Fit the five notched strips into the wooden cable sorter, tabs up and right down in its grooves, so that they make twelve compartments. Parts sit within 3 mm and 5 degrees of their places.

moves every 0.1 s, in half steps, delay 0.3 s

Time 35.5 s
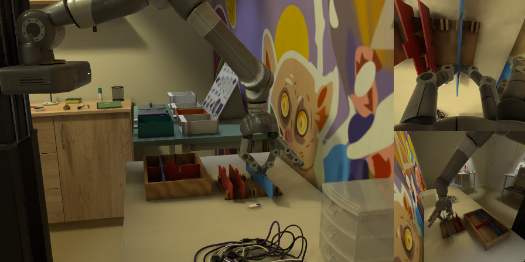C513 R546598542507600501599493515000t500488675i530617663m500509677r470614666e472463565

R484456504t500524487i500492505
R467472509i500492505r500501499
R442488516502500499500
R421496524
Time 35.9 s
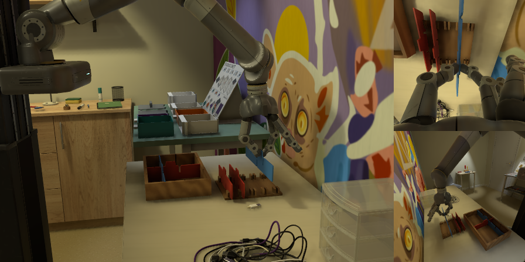C513 R546584542507600501599493515000t500489675i530607670m500509677r470607671e468454567

R401500528503500501500
R390500532503500501500
R386500532502500499500
R384500532504500499500
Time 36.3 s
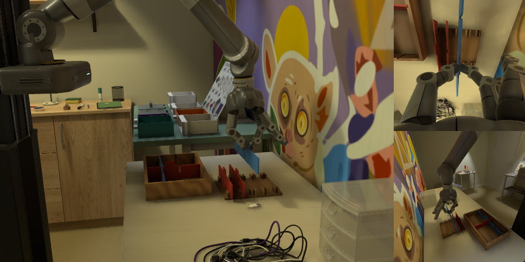C513 R534580546508600502599492515000t500489675i530599675m500509677r470604673e462442569

R384500532504500500500
R389500530
R404504529503500501500
R420512525
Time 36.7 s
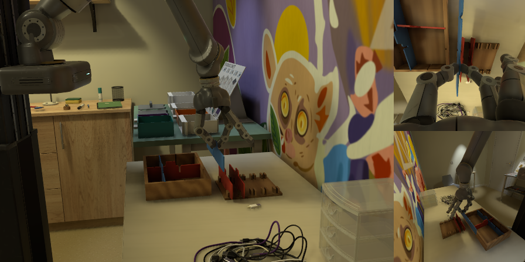C513 R509580553509599504598490515000t500489675i530599675m500509677r470604673e452428568

R446524515503500501500
R469530508
R484526504
R496516501
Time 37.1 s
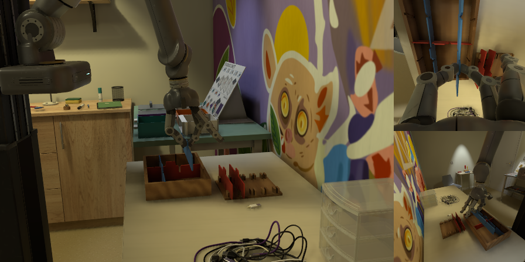C513 R489581559510599505598489514000t500489675i530599675m500509677r470604673e445421564

hold
hold
hold
hold
